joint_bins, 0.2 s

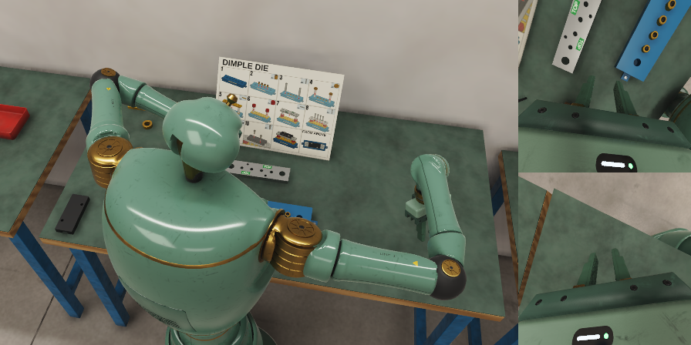R joints 71 77 -69 105 127 -138 22, 374 -492 194, -20 -28 -94, -82 57 0, 27. L joints 89 48 -106 133 87 -76 -127, 345 125 125, 13 -23 -96, -85 -52 1, 36. Torso joints 391. Base. Camera -445 -415 1352, 54 28 -79, 47 -88 0

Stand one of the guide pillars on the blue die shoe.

128 128 128 128 128 128 128 62 138 157 127 133 142 122 119 82 128 128 128 128
